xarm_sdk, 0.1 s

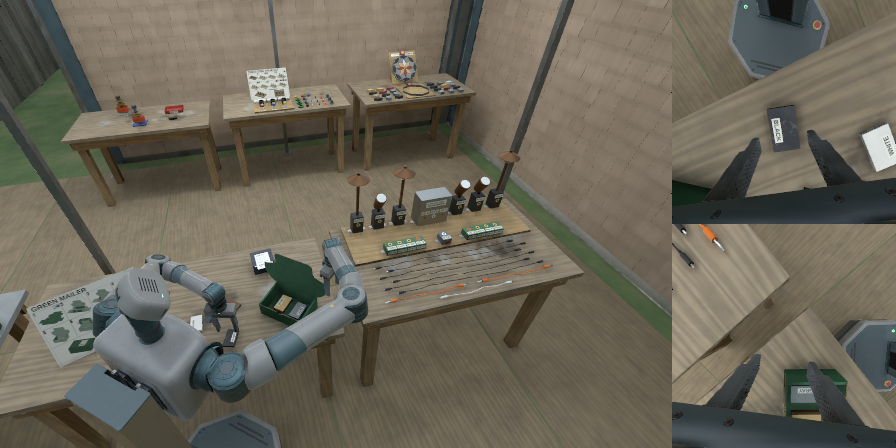R 707 -262 201, -2 0 -100, -98 18 2, 72. L 382 120 83, 0 0 -100, -37 93 0, 72. Base. Camera -224 -714 1474, 69 32 -65, 41 -91 -1
right.set_servo_cartesian([707.1, -262.1, 201.1, 179.0, -0.1, -100.1])
right.set_gripper_position(479)
left.set_servo_cartesian([381.7, 120.0, 82.5, 180.0, 0.2, -158.4])
left.set_gripper_position(479)
base.move(0.0, 0.0, 0.0)

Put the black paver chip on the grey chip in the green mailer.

right.set_servo_cartesian([707.1, -262.2, 201.2, 179.0, -0.1, -100.1])
left.set_servo_cartesian([382.6, 120.9, 44.9, 179.9, 0.1, -158.4])
base.move(-0.1, 0.0, 0.0)
